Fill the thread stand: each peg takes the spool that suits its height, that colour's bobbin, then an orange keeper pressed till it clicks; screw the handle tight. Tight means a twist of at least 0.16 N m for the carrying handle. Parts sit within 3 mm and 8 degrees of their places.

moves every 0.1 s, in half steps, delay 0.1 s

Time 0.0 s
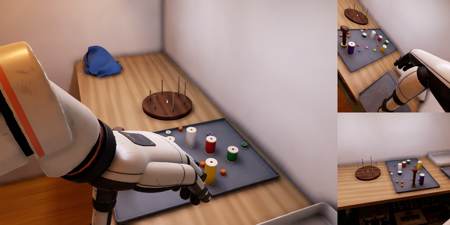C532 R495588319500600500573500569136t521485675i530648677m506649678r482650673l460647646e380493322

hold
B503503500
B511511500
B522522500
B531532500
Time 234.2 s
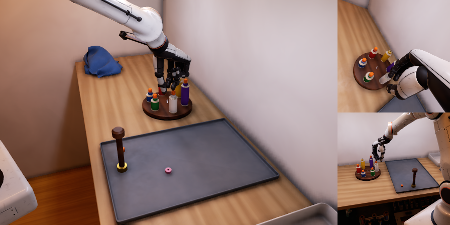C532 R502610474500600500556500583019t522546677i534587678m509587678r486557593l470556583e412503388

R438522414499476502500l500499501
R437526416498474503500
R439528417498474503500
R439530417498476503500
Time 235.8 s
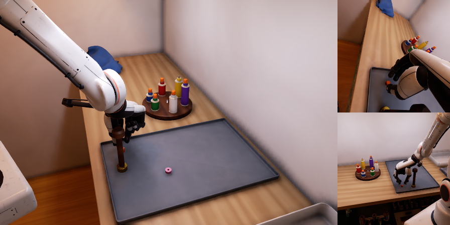C532 R467636425500600500516500599019t522546677i534587678m509587678r486557594l469555584e400496370

R500502500
R498512499
R498524499
R498530499
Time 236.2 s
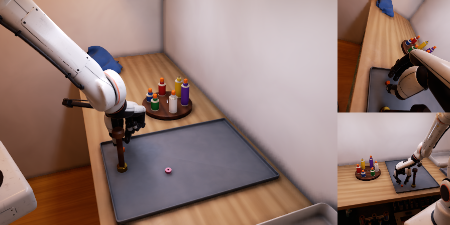C532 R467637426500600499515501599019t522546677i534587678m509587678r486557594l469555584e401496371

R500526500
R498514499
hold
hold
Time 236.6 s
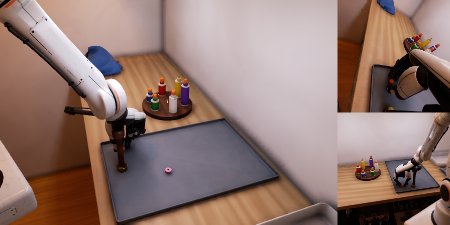C532 R467642426500600499515501599019t522546677i534587678m509587678r486557594l469555584e405498372

R500502500
R500504500
R498498499
hold
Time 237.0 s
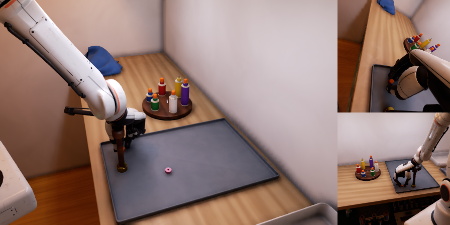C532 R467642426500600499516501599019t522546677i534587678m509587678r486557594l469555584e405498372

Rt499500500
R501500498
hold
hold
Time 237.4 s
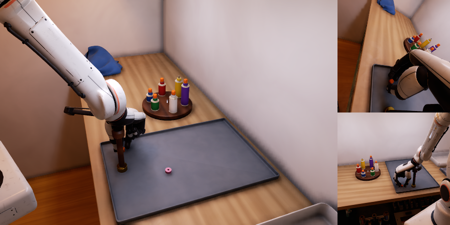C532 R467642426500600499516501599019t521546677i534587678m509587678r486557594l469555584e405498372

Rt500502500i500499500m500498500
Rt500505500i500496500m500495500
Rm500495500
Rt500505500i500496500m500495500
Rt500505500i500496500m500495500
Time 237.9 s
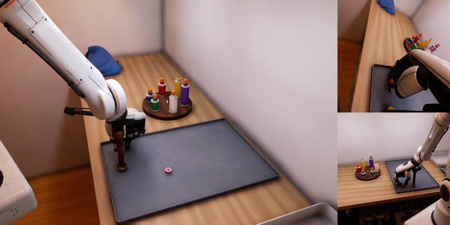C532 R467642426500600499516501599011t521550677i534583678m509582678r486557594l469555584e405498372

Ri500496500m500495500
Rt500500499i500495500m500499500
Rt500505498i499499499m500498498
Rt501511496i499497498m500496497r500501497l501501497
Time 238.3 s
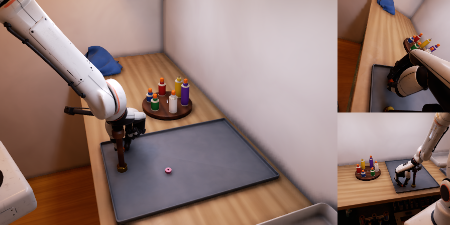C532 R467642426500600499516501599008t521551677i534580678m509579679r486557594l469555584e405498372

Rt502517495i498495498m499493497r500500496l501501496
Ri499493498r500500496
Rt501514496r500500496l501501496
Rr500500496
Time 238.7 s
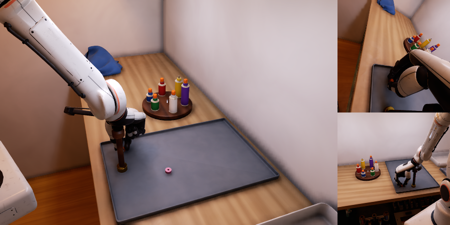C532 R467642426500600499515501599004t522554676i534581678m508578678r486557590l470556580e405498372

Rr500500496l501501497
Rr499501496l500501497
hold
Rm500494497r500501496l500501497
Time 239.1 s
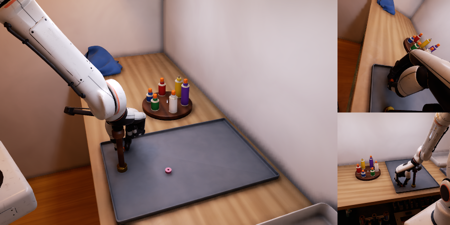C532 R467642426500600499516501599004t522554676i534581678m508578678r486558585l470558576e405498372

hold
R499502502r500501497l500501497
hold
Rr499502498
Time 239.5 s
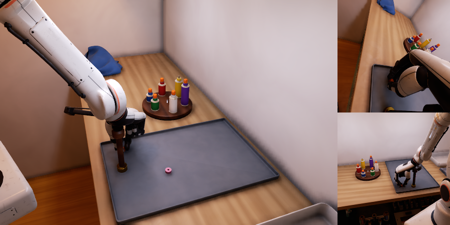C532 R467642426500600499516501599004t522553676i534580678m509578678r486558581l469559573e405498372

hold
hold
R499478502
R504454509
R518440533
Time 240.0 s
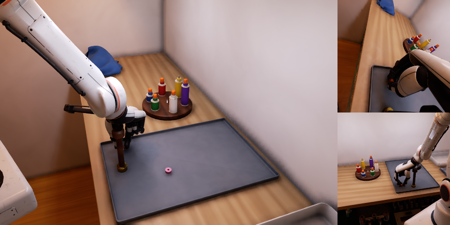C532 R467639426500600500516500599004t522554676i534580678m509578678r486560580l469559572e404497372

R533442560
R542446577
R544454580
R544460580
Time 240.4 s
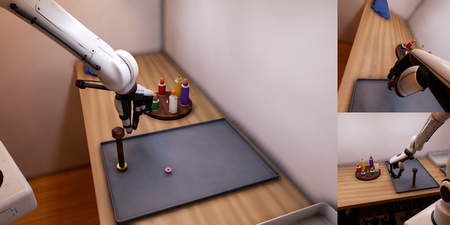C532 R474628440500600499515501599004t522554676i534580678m509578678r486560580l469559572e401497373

R547462584
R545464583
R546466586
R545468583
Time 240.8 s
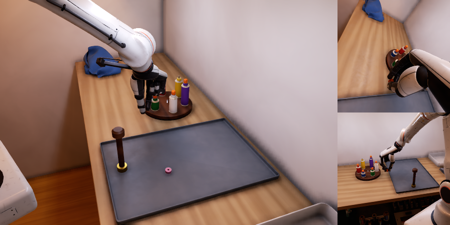C532 R484620458499600498515502599004t522554676i534580678m509578678r486560580l469559572e408500380

R547468584
R547470584502502497500
R547472584t500514496i498492497r500502499
R546470586
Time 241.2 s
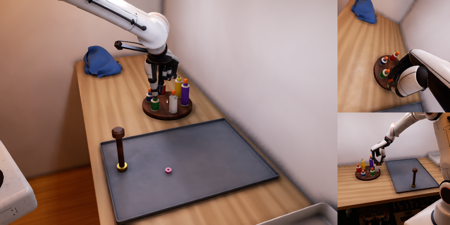C532 R495613477499600498516502599004t522554676i534580678m509578678r486560580l469559572e416506389

R547472584
R547474587
R546478586503502499500
R545482583
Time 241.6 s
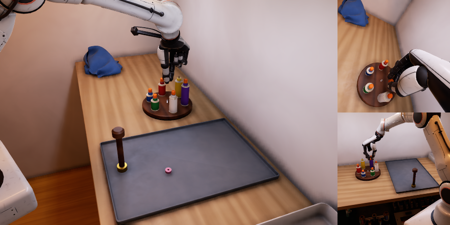C532 R505608496499600497516503599004t521553677i534580678m509578678r486561579l469559572e426516400

R545486579
R541498574
R537512565
R525522542
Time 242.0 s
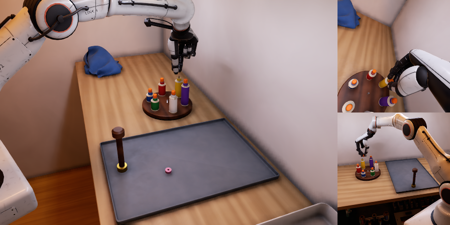C532 R514606513499600497517503599004t521553677i534580678m509578678r486561579l469559572e435533412

R510526515
R502516501
hold
hold
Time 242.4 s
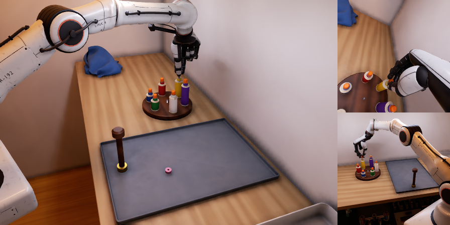C532 R517611517499600498517502599004t521553677i534580678m509578678r486561579l469559572e439542416

hold
hold
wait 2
R499496497
hold
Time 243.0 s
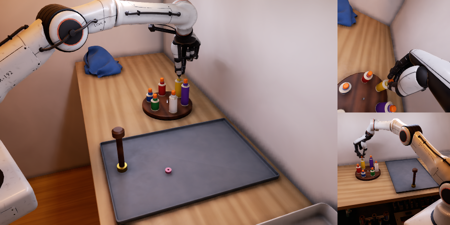C532 R517611517500600499517501599004t521553677i534580678m509578678r486561579l469559572e439542416

Rt502514495m500495498
hold
hold
hold
